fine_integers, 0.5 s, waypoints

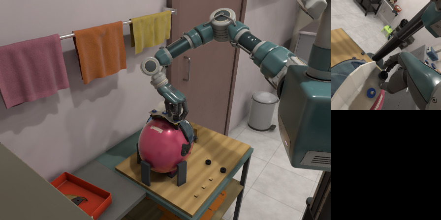R 437 -271 1088, 1 0 -100, -97 26 -1, 32, tips 15 23 124, 24 71 125, 6 71 126, -10 40 66, -22 39 60. Base. Camera 330 646 1639, 14 -86 -50, -99 -16 0
43660,-27130,108783,-19110,24819,-22,3244,1473,2342,12437,2365,7074,12515,602,7099,12570,-978,4033,6589,-2151,3890,5974,0,0,0

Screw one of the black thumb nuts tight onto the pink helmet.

43702,-27037,108324,-18838,25032,-12,2118,1481,2947,12439,2365,6674,12515,602,6499,12470,-981,4043,6570,-2132,3882,5974,9,3,0
